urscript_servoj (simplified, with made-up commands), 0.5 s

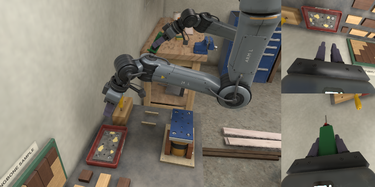R joints 11 12 -33 112 -15 -65 30, 532 -14 1214, 68 32 -66, -43 90 0, 46. L joints -4 -6 24 111 36 -81 -33, 406 443 1091, 33 17 -93, -47 88 -1, 22. Torso joints 725. Base. Camera -82 817 1564, 55 -63 -55, -75 -66 0
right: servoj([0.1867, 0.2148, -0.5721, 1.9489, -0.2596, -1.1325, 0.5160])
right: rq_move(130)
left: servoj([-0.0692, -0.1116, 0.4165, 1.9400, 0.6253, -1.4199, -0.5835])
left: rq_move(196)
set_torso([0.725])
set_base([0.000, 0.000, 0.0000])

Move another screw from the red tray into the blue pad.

right: servoj([0.1867, 0.2149, -0.5724, 1.9505, -0.2590, -1.1327, 0.5160])
right: rq_move(156)
left: servoj([-0.0697, -0.1114, 0.4160, 1.9401, 0.6252, -1.4188, -0.5839])
set_base([0.000, 0.000, -0.0715])
